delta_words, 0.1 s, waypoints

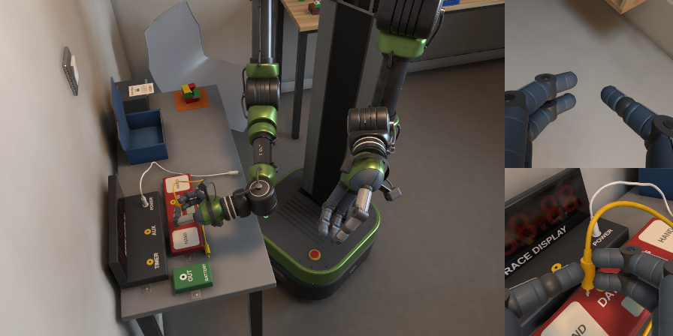R -216 885 686, -86 34 38, 46 17 87, 5, tips 0 -12 128, 12 11 130, -12 10 130. L 132 616 416, -47 49 -74, 28 -71 -64, 23, tips 0 20 145, 12 -19 147, -12 -19 147. Base. Camera 979, -1 73 68, 100 2 0

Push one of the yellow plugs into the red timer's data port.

R left 14 down 5 away 9 tipaway 9 ccw 5 tipleft 6 close 5t500507496i500492496m500494496 L away 1t500500500i500500499m500500499 B500500500
